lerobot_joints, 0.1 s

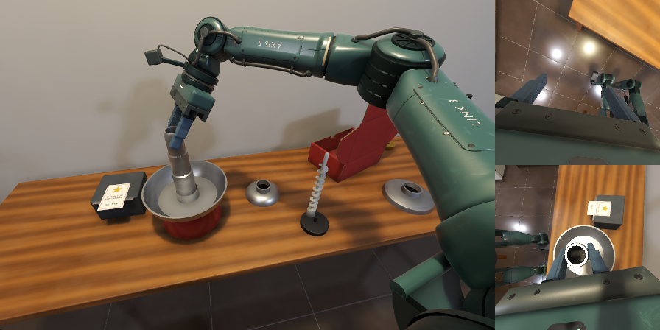R joints 105 29 -98 74 -51 72 -53, 542 -55 262, -4 55 -84, 100 7 0, 37. L joints 45 87 -19 106 95 -115 19, 342 471 269, 0 0 -100, 0 -100 0, 110. Torso joints 335. Base. Head -24 39. Camera 107 -35 514, 71 -32 -63, -41 -91 0
{"right_j1.pos": 104.7, "right_j2.pos": 29.4, "right_j3.pos": -98.3, "right_j4.pos": 74.3, "right_j5.pos": -51.3, "right_j6.pos": 71.5, "right_j7.pos": -53.4, "right_grip.pos": 34, "left_j1.pos": 44.5, "left_j2.pos": 87.1, "left_j3.pos": -18.9, "left_j4.pos": 105.8, "left_j5.pos": 95.3, "left_j6.pos": -115.2, "left_j7.pos": 18.6, "left_grip.pos": 100, "t1.pos": 335.2, "forward.pos": 0.0, "left.pos": 0.0, "turn_left.pos": 0.0, "pan.pos": -24.1, "tilt.pos": 38.9}

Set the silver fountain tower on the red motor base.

{"right_j1.pos": 104.6, "right_j2.pos": 29.5, "right_j3.pos": -98.3, "right_j4.pos": 74.4, "right_j5.pos": -51.4, "right_j6.pos": 71.3, "right_j7.pos": -53.5, "right_grip.pos": 60, "left_j1.pos": 44.5, "left_j2.pos": 87.1, "left_j3.pos": -18.9, "left_j4.pos": 105.8, "left_j5.pos": 95.2, "left_j6.pos": -115.2, "left_j7.pos": 18.6, "left_grip.pos": 100, "t1.pos": 335.1, "forward.pos": 0.0, "left.pos": -0.1, "turn_left.pos": 0.0, "pan.pos": -24.1, "tilt.pos": 38.9}
